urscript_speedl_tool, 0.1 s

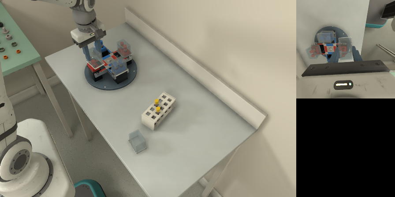R -204 625 707, 0 100 0, -74 0 -68, 39. Base. Camera 818, 0 79 62, 100 -1 0

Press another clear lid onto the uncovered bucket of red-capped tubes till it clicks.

speedl(in_tool([-0.182, -0.028, 0.030, 0.00, 0.01, 0.24]), a=5)
rq_move(185)
set_base([0.000, 0.000, 0.00])
